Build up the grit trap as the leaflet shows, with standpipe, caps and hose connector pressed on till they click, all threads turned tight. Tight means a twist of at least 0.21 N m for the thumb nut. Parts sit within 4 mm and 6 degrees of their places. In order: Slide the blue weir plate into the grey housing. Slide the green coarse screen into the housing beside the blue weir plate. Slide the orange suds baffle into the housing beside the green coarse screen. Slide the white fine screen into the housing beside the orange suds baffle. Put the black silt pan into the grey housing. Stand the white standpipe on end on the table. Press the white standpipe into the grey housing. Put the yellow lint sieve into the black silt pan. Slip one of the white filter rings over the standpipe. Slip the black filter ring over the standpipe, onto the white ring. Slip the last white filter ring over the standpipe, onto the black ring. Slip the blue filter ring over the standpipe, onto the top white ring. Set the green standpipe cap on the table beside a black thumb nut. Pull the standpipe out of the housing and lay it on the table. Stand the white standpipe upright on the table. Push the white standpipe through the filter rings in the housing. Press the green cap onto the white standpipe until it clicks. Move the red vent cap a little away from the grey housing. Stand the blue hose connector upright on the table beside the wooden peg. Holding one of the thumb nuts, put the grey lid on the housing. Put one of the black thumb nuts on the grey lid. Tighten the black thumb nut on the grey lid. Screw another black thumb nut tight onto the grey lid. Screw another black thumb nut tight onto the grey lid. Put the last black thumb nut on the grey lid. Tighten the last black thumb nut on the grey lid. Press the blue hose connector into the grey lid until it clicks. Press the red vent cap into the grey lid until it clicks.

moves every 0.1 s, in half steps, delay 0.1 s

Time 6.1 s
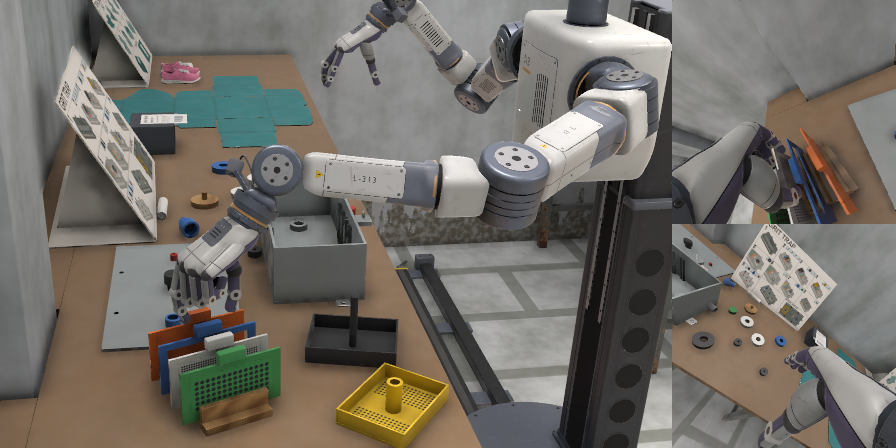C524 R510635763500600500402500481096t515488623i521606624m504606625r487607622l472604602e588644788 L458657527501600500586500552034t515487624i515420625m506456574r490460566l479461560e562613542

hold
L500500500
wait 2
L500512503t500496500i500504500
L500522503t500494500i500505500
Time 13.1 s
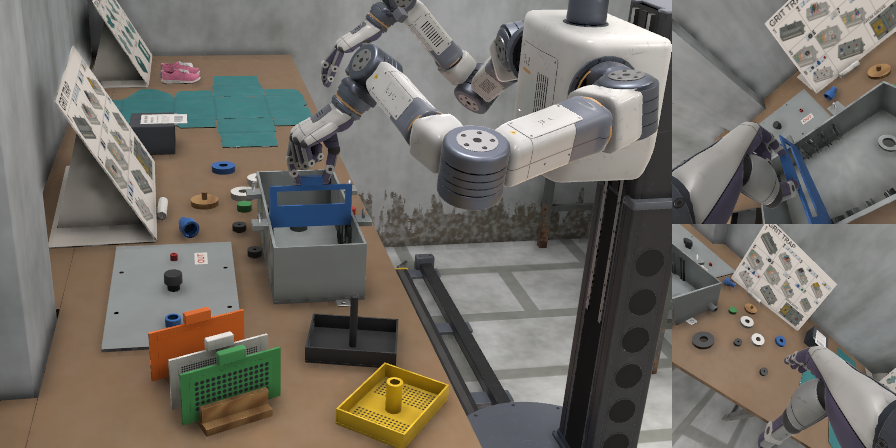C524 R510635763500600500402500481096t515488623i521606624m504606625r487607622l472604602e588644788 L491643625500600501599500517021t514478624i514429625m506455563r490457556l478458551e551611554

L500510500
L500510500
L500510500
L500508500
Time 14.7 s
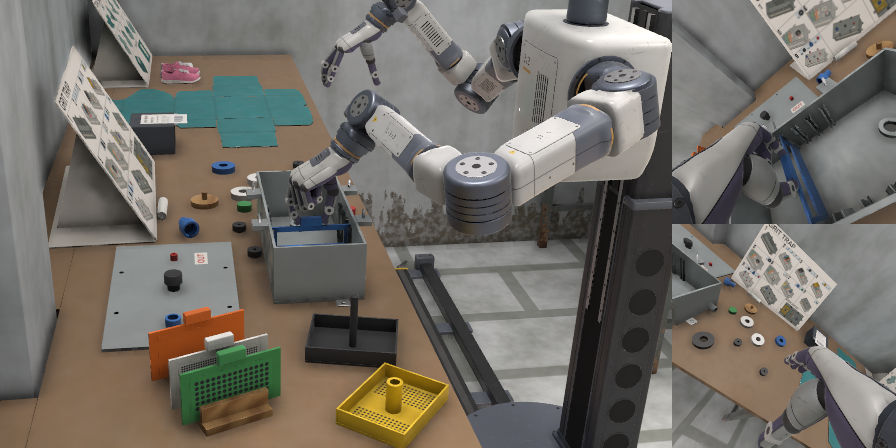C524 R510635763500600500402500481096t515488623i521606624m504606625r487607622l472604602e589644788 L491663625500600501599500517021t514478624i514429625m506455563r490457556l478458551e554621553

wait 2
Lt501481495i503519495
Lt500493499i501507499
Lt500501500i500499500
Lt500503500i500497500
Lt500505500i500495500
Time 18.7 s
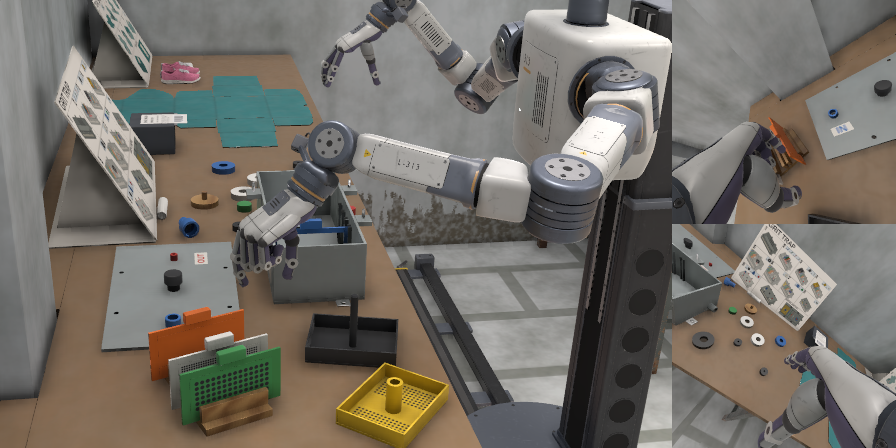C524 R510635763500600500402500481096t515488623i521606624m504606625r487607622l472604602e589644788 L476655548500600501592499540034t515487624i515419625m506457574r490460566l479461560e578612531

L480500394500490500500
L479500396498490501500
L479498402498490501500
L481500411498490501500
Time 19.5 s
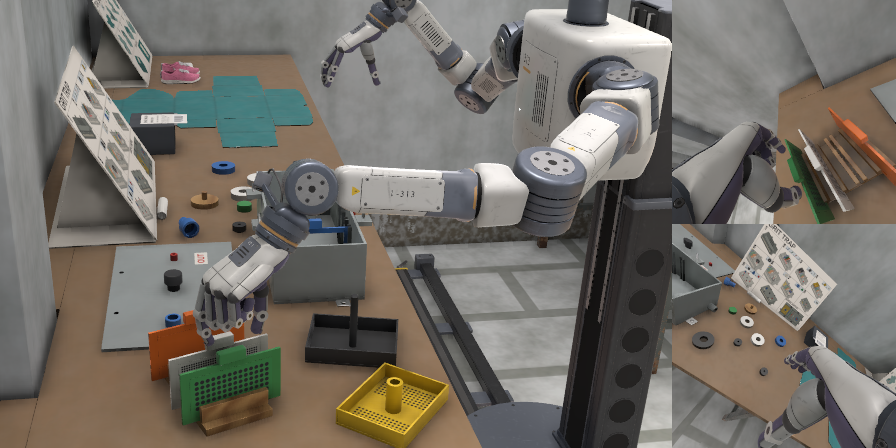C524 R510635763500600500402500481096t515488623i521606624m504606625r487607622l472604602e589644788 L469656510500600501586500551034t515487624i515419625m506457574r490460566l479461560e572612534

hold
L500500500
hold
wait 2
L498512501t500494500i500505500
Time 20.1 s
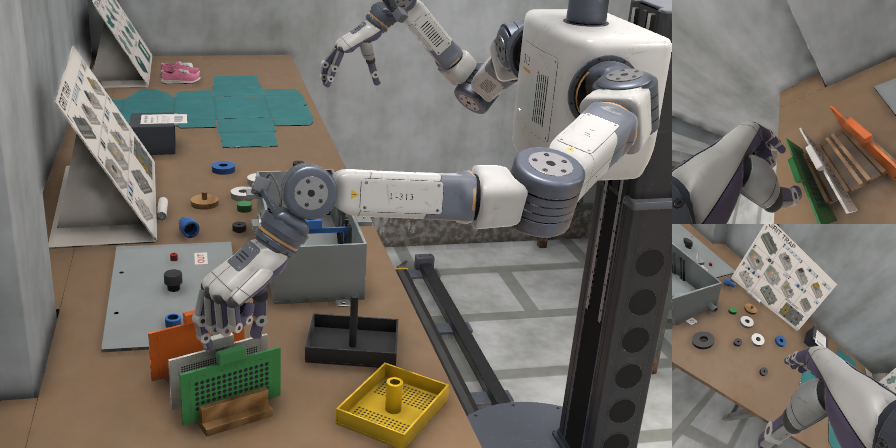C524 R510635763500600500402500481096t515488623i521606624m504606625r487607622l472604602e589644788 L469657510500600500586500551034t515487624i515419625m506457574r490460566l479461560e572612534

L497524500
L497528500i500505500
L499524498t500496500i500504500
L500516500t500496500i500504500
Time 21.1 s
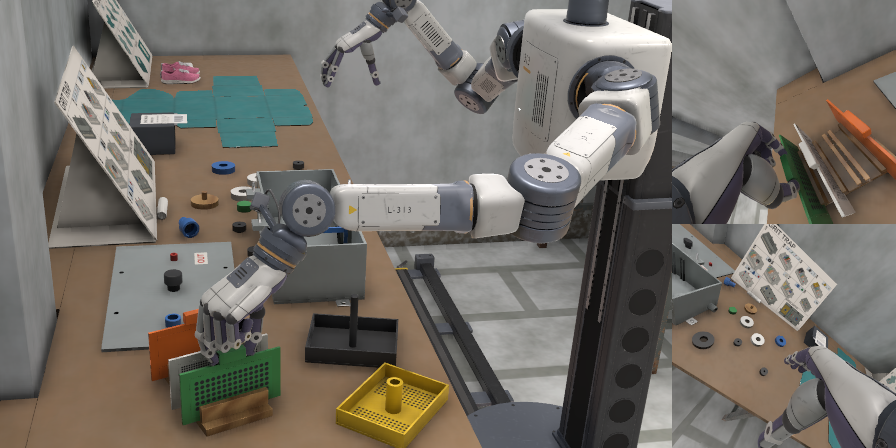C524 R510635763500600500402500481096t515488623i521606624m504606625r487607622l472604602e589644788 L468663510500600500586500551022t515479624i515428625m506457574r490460566l479461559e571614535

Lt502474493i503525493m500500497r500500497l501500497
Lm500500497r500500497
Lm500500497r500500497l500500498
L500496500m500500497r500500497l500500498
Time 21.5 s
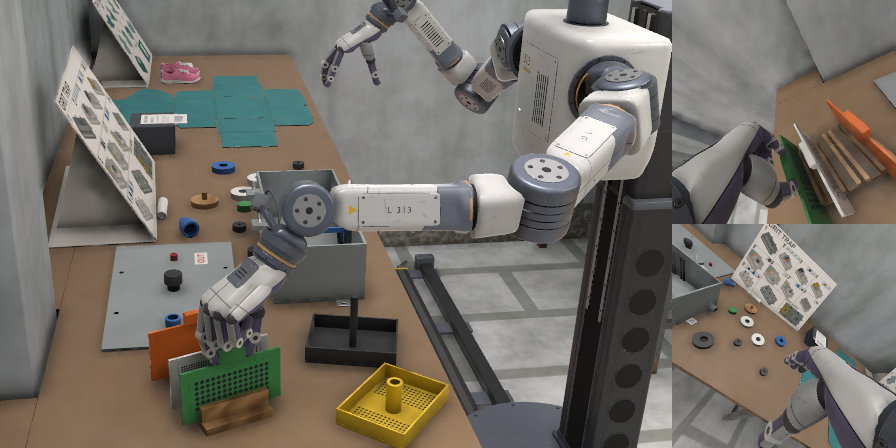C524 R510635763500600500402500481096t515488623i521606624m504606625r487607622l472604602e589644788 L468663510500600500586500551020t515478624i515429625m506457569r490460561l479461555e571614535

L500480500e500486497
L500458500i504525492m500500497r500499497l500499498e499478496
L500436500e499470496
L501422502
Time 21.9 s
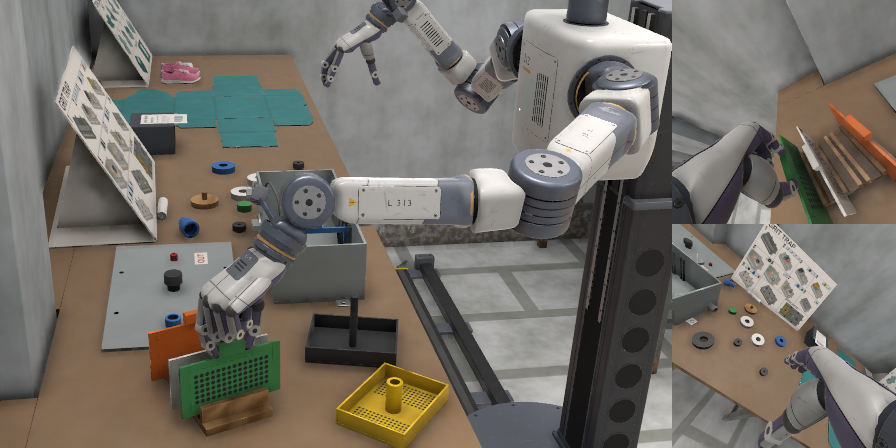C524 R510635763500600500402500481096t515488623i521606624m504606625r487607622l472604602e589644788 L468657510500600500586500551020t515478624i515429625m506457566r490460558l479460553e571610534

L501412504m500499498r500499499l500499499
L502410511
L506424537500502500500
L511440565500504500500m500499499r499499499l500499499
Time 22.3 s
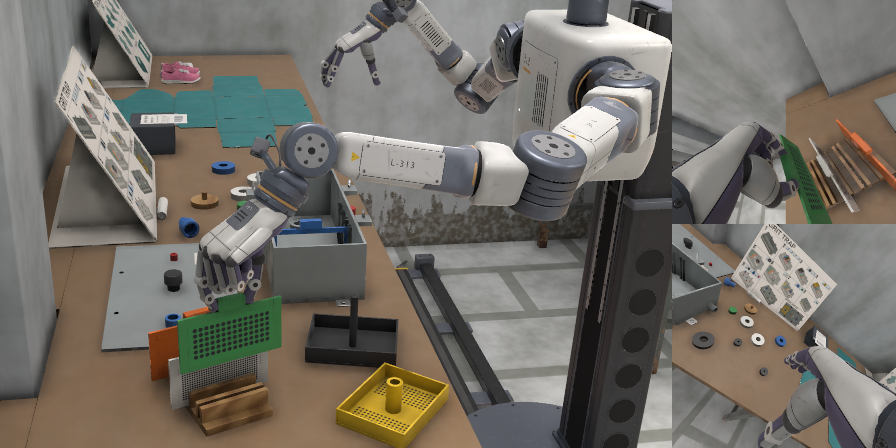C524 R510635763500600500402500481096t515488623i521606624m504606625r487607622l472604602e588644788 L469638512500600500586500551020t515478624i516429625m506456563r490459557l478459552e571604534

L515466588502504499500
L518486601502504499500e513494491
L518498606500504500500r500498499
L518500606500504500500
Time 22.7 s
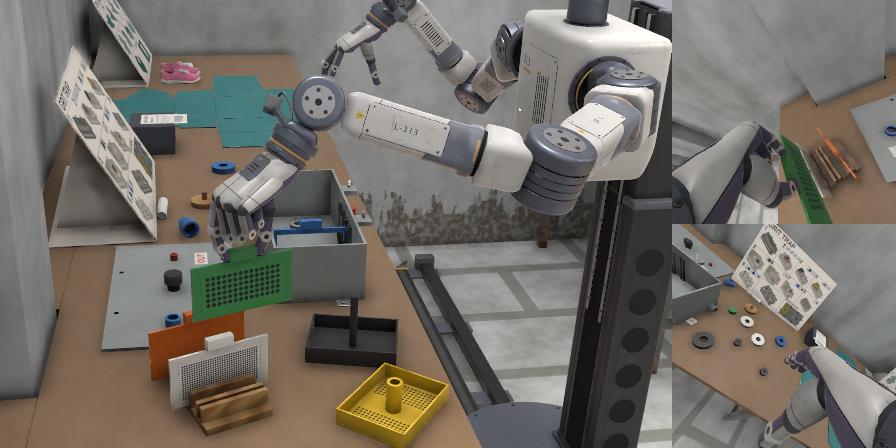C524 R510635764500600500402500481096t515488623i521606624m504606625r487607622l472604602e589644788 L472632528500600500587500549021t515478624i516429625m506455563r490458556l478458551e574603532

L517502609502504499500
L518498606502504499500
L518498606502506499500e481496511
L517500609e476492515
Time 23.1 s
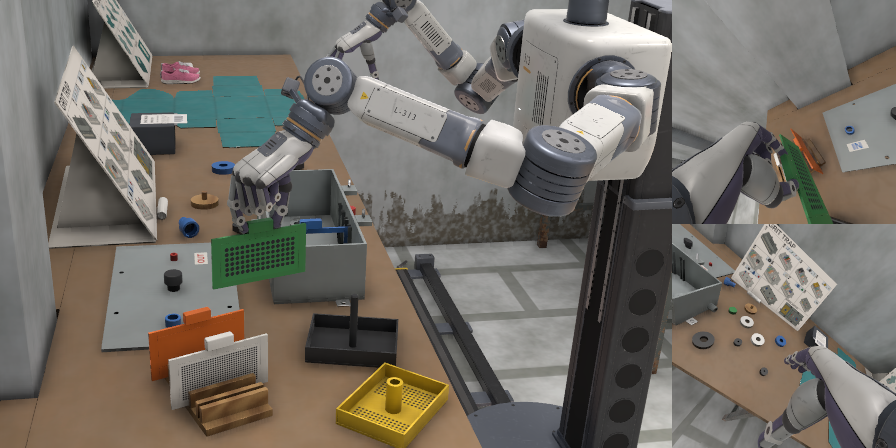C524 R510635763500600500402500481096t515488623i521606624m504606625r487607622l472604602e588644788 L476632554499600500589501546021t515478624i516429625m506455563r490457555l478458551e572603533

L518498606502504499500
L518498606502504499500
L519498608500504500500
L519500608500504500500
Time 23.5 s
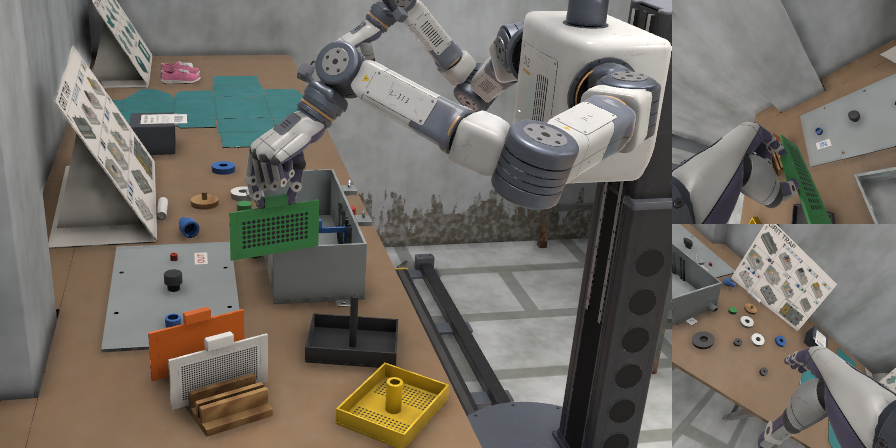C524 R510635763500600500402500481096t515488623i521606624m504606625r487607622l472604602e588644788 L480632577499600500590500544021t515478624i516429625m506455563r490457555l478458551e565603538

L518500606502506499500
L519498608
L519498605500504500500e454490548
L519498608500504500500e450486556
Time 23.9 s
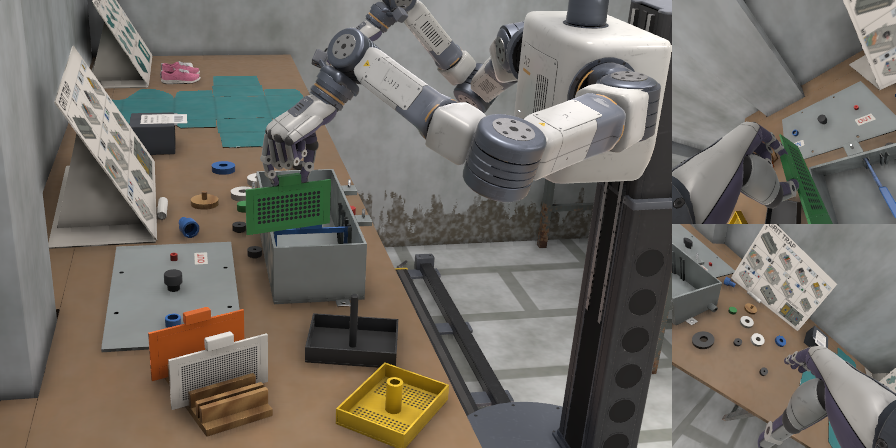C524 R510635763500600500402500481096t515488623i521606624m504606625r487607622l472604602e588644788 L484631600499600500591500541021t515478624i516429625m506455563r490457555l478458551e556602547

L519498608500504500500
L518502606500504497500
L517508599500504497500
L515516588500504500500
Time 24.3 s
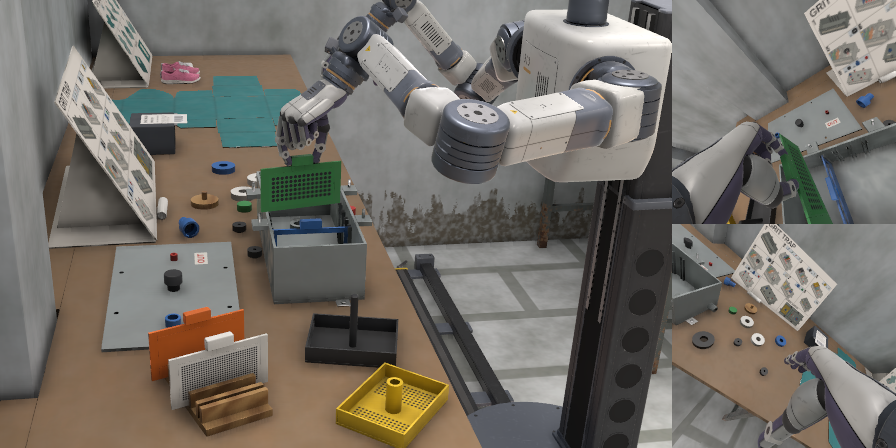C524 R510635764500600500402500481096t515488623i521606624m504606625r487607622l472604602e588644788 L488631620500600500592500538021t515478624i516429625m506455563r490457555l478458551e548602557

L510526555
L504530523500502500500
L501522504t504474492
hold
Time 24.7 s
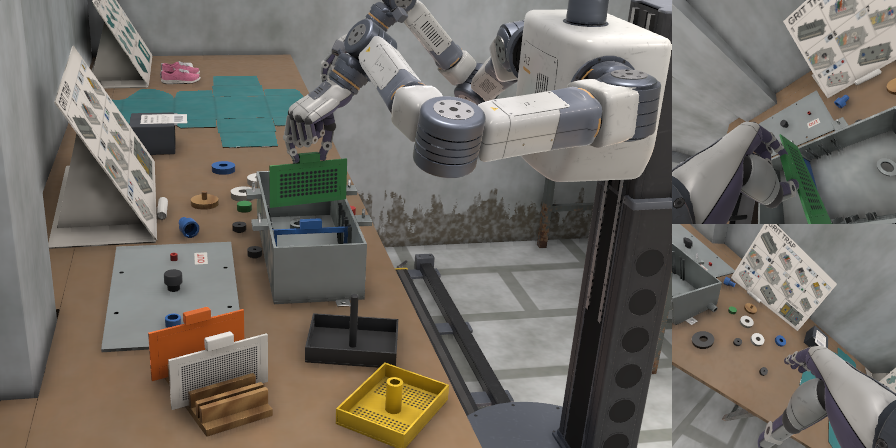C524 R510635764500600500402500481096t515488623i521606624m504606625r487607622l472604602e588644788 L490636633500600500593500536021t515478624i516429625m506455563r490457555l478458551e543604566

hold
hold
hold
hold
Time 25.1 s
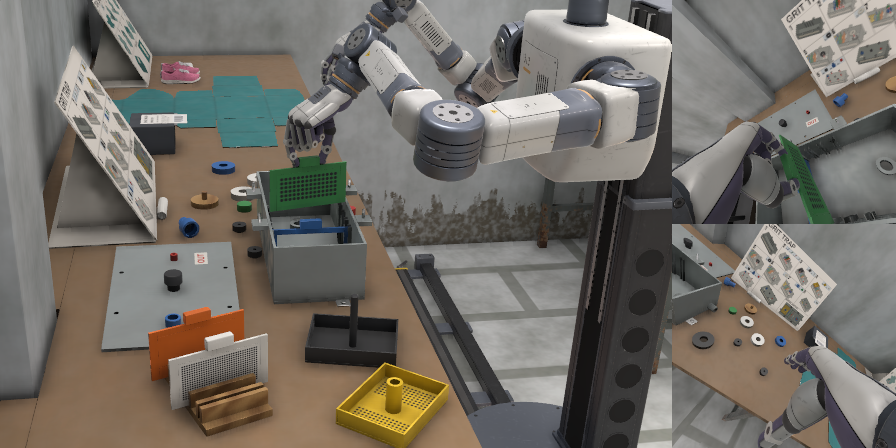C524 R510635764500600500402500481096t515488623i521606624m504606625r487607622l472604602e588644788 L490637633500600500593500536021t516477624i516429625m506455563r490457555l478458551e543605566

Lt502475493
L502500499500498500500
L503502500
L501506502
L500508500e502498496
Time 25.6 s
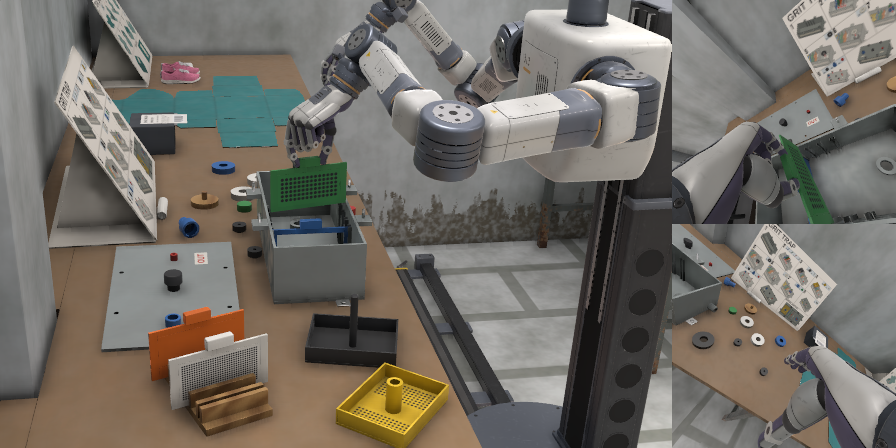C524 R510635763500600500402500481096t515488623i521606624m504606625r487607622l472604602e588644788 L490638633500600500593500537021t516478624i516429625m506455563r490457555l478458551e543605566

L500508500500504500500
L500508500500508500500
L500508500500514500500
L500506500500520500500
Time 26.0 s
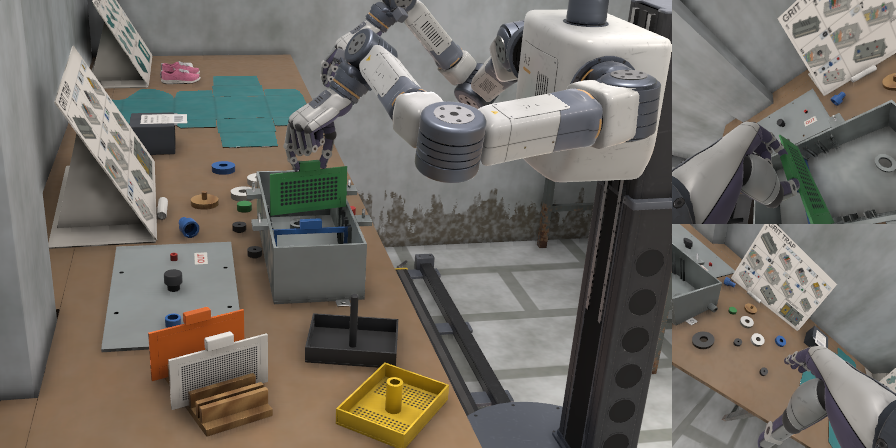C524 R510635763500600500402500481096t515488623i521606624m504606625r487607622l472604602e588644788 L490640633500600500594500533021t516478624i516429625m506455563r490457555l478458551e543605565

L500506500500522500500
L500506500501520502500
L500506500501514502500
L499506498500510500500
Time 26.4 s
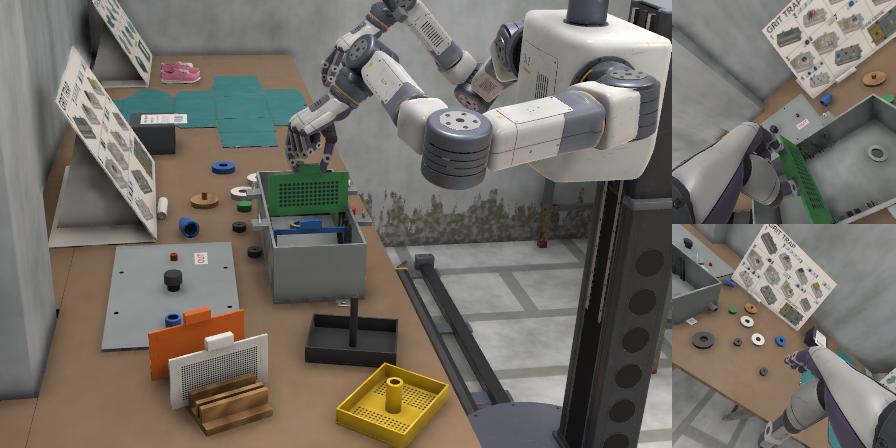C524 R510635763500600500402500481096t515488623i521606624m504606625r487607622l472604602e588644788 L490641633499600500598501519021t516478624i516429625m506455563r490457555l478458551e545606561

L500506500
L500506500
L500506500
L500506500t501475493
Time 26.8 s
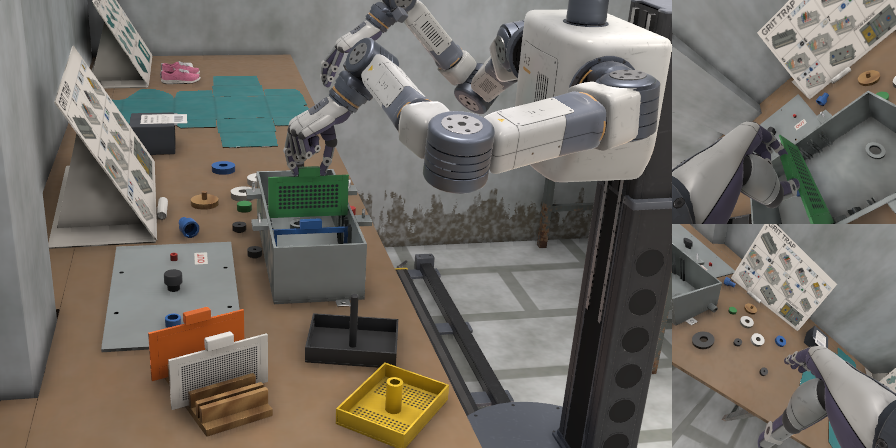C524 R510635763500600500402500481096t515488623i521606624m504606625r487607622l472604602e588644788 L490642633500600500599500515021t516478624i516429625m506455563r490457555l478458551e546607560

L500508500
L501510502
L500510500
L500510500
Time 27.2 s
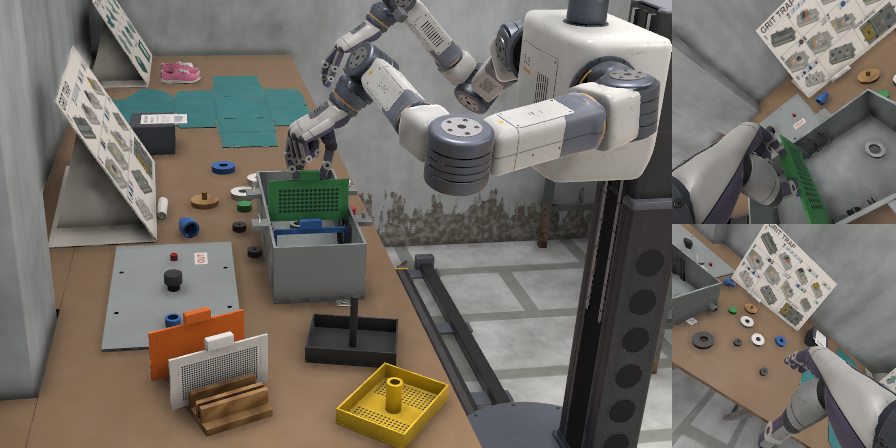C524 R510635763500600500402500481096t515488623i521606624m504606625r487607622l472604602e588644788 L490645633500600500599500515021t515478624i516429625m506455563r490457555l478458551e546609560

L500510500
L500508500
L500504500
hold
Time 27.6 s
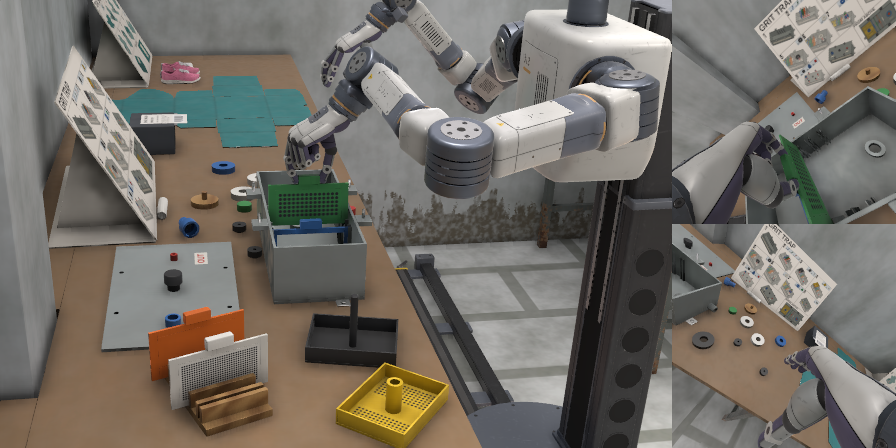C524 R510635763500600500402500481096t515488623i521606624m504606625r487607622l472604602e588644788 L490646633500600500599500516021t515478624i515429625m506455563r490457555l478458551e546610560

hold
L502518499
L500536500
L500548500e505516496
L500552500
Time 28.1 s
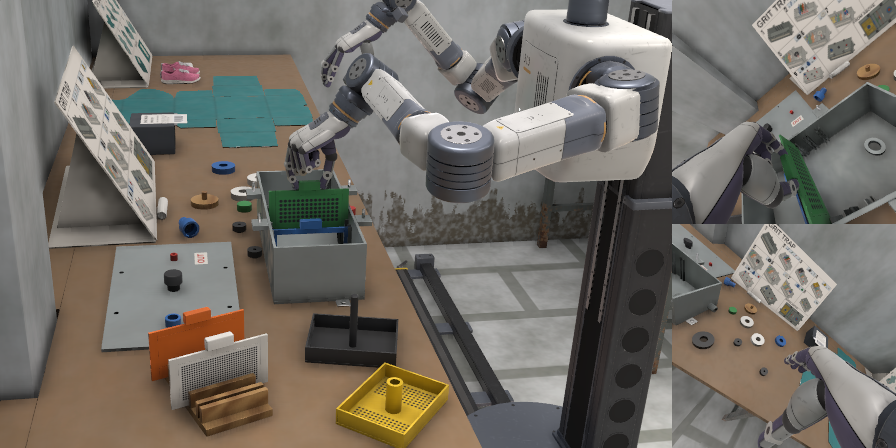C524 R510635764500600500402500481096t515488623i521606624m504606625r487607622l472604602e588644788 L490650633500600500599500516021t515478624i515429625m506455563r490457555l478458551e547612560

L502552499
L500548500
L500536500
L500524500
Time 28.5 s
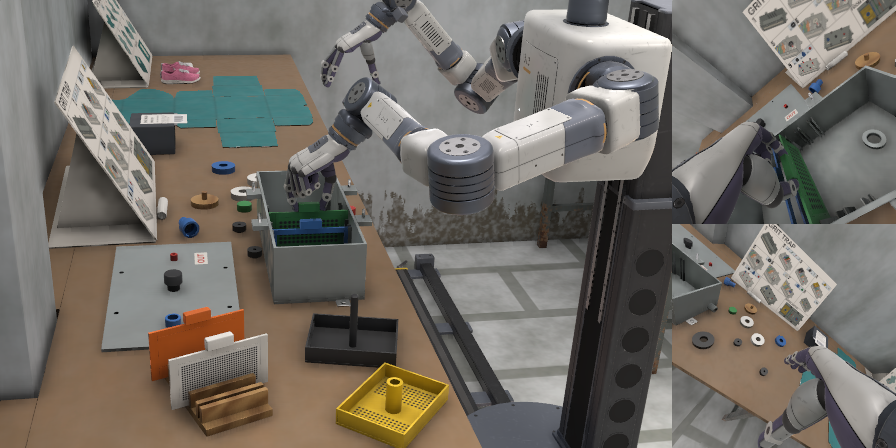C524 R510635763500600500402500481096t515488623i521606624m504606625r487607622l472604602e588644788 L490661633500600500599500516021t515478624i515429625m506455563r490457555l478458551e548616560

L500512500
hold
hold
hold
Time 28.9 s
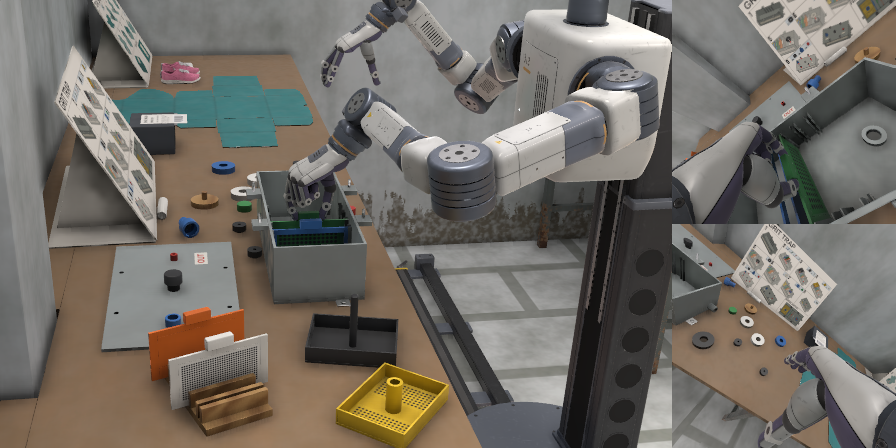C524 R510635763500600500402500481096t515488623i521606624m504606625r487607622l472604602e588644788 L490664633500600500599500516021t515478624i515429625m506455563r490457555l478458551e548618560

Lt501487497i502513497
Lt499500500i500501500
Lt500502500i500498500
Lt500504500i500496500
Lt500507500i500493500m500501503r500501502l500501501
Li500493500m500501506r500504504l501503503
Lt500503500i500497500r500501505l500501504
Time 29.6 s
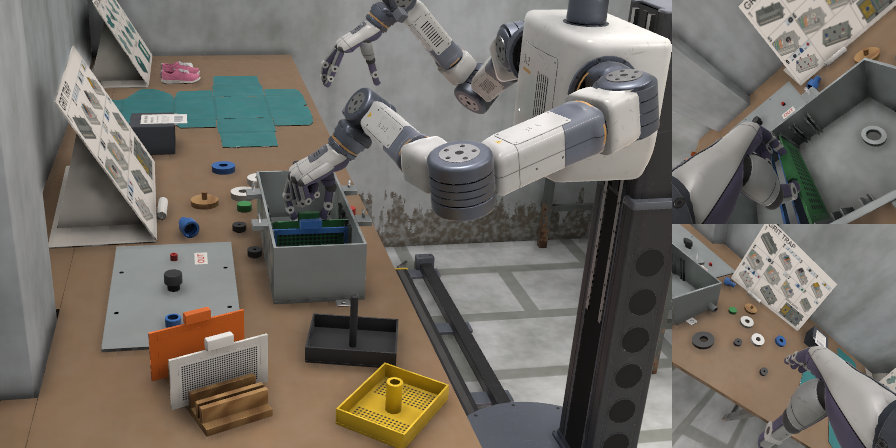C524 R510635763500600500402500481096t515488623i521606624m504606625r487607622l472604602e588644788 L490664633500600500599500516028t515482624i515424625m506455563r490457556l478458551e548618560

Lm500500506r500501503l500501503
Lm500500505r500500506l501501505
Lm500501505
Lr500501504l501500504
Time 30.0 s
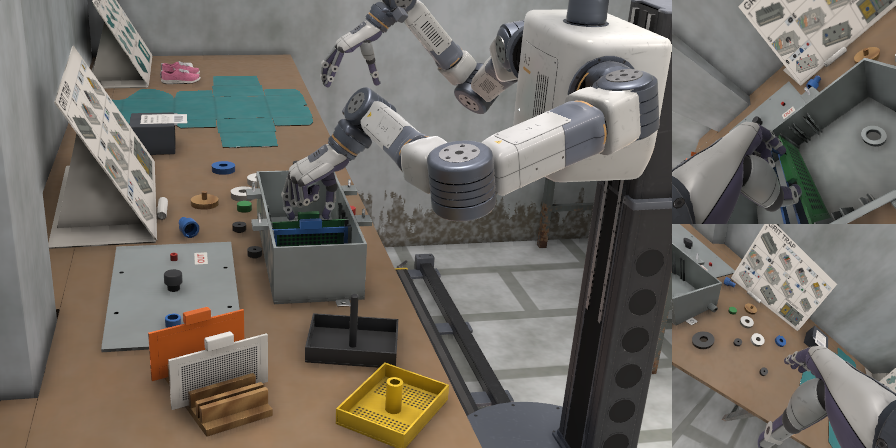C524 R510635763500600500402500481096t515488623i521606624m504606625r487607622l472604602e588644788 L490664633500600500599500515032t515485624i515421625m506456571r490459561l478461556e548618560

Lr500500502l500500502
hold
hold
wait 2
L497478497t500502500i500498500
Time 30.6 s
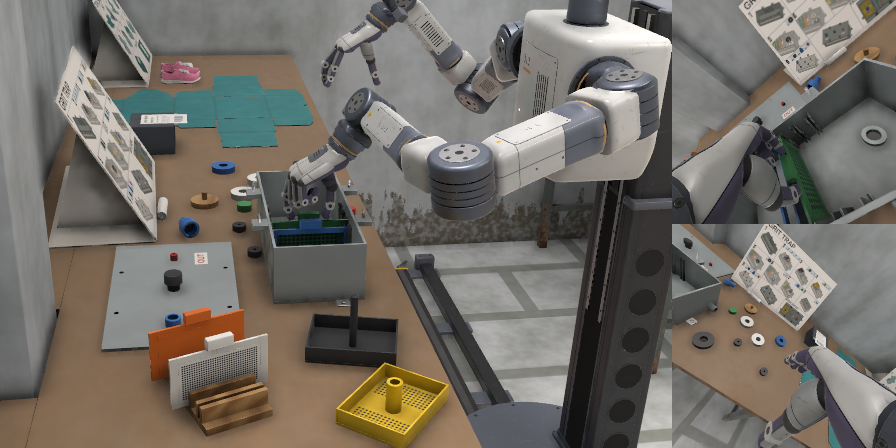C524 R510635763500600500402500481096t515488623i521606624m504606625r487607622l472604602e588644788 L490664633500600500599500516032t515485624i515421625m506457574r490460566l479461560e548618560

L495458488
L484456461500496500500
L474466430502492499500e521478463
L467482410500490500500e530480453
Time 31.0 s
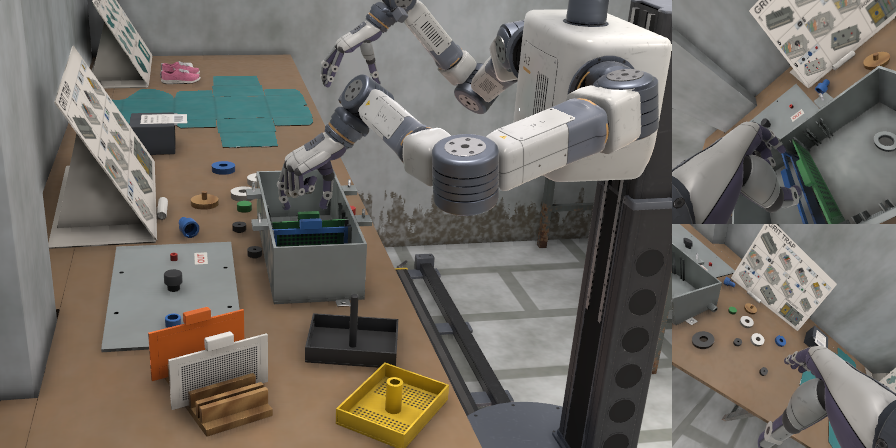C524 R510635764500600500402500481096t515488623i521606624m504606625r487607622l472604602e589644788 L487656625500600500598500518034t515487624i515419625m506457574r490460566l479461560e550614555

L463492402500488500500
L463498402500488500500
L462498401500488500500
L462500398500488500500
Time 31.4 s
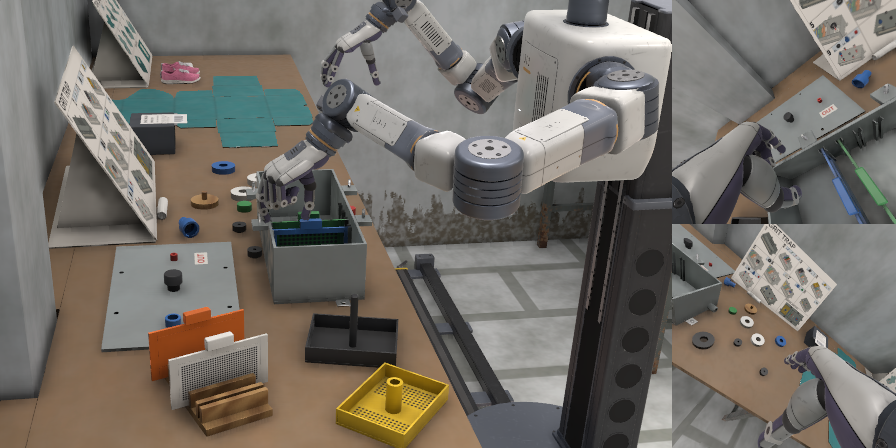C524 R510635763500600500402500481096t515488623i521606624m504606625r487607622l472604602e588644788 L480655606500600500597500526034t515487624i515419625m506457574r490460566l479461560e555612548

L462500401500488500500e525490473
L462500398500488500500
L462498401498488501500
L463500402498490501500
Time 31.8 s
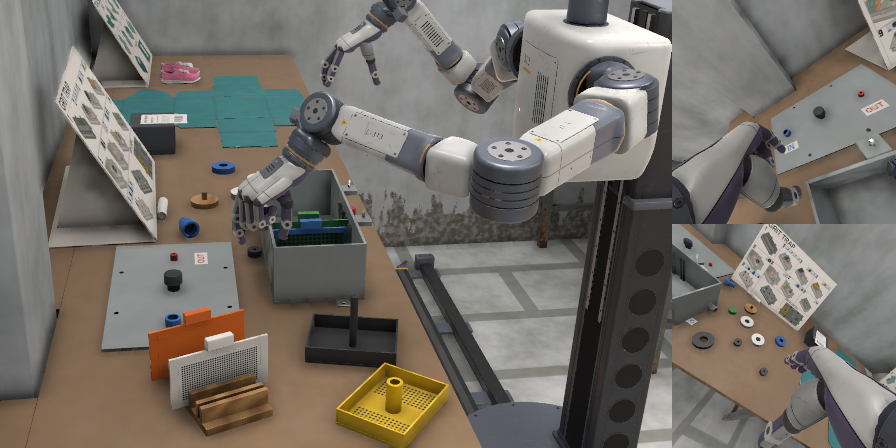C524 R510635763500600500402500481096t515488623i521606624m504606625r487607622l472604602e588644788 L471655582500600500594500535034t515487624i515419625m506457574r490460566l479461560e562611542

L462500401500490500500
L462500398500488500500
L463498399500488503500e500488497
L463498399500488503500e494490502
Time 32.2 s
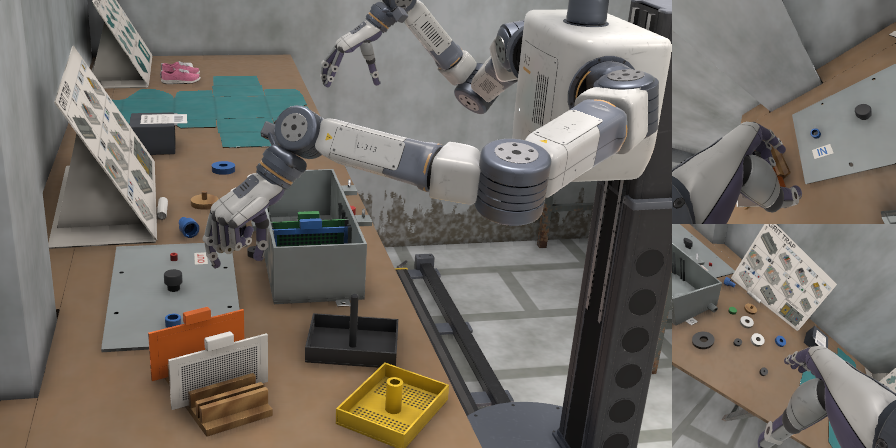C524 R510635763500600500402500481096t515488623i521606624m504606625r487607622l472604602e588644788 L462655561500600501590499543034t515487624i515419625m506457574r490460566l479461560e563610541

L463498399498488501500e489494509
L464502407500488500500
L465500414500490500500
L476508441498494501500
